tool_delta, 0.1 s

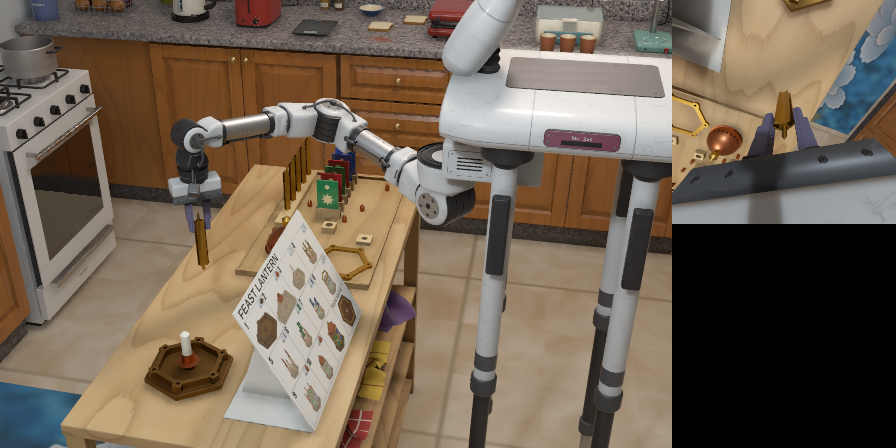R -332 958 1705, 0 100 1, -93 0 -37, 26. Base. Camera 1181, -1 49 87, 100 2 0

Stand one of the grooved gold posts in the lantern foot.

R537529501499501471474 B500500500
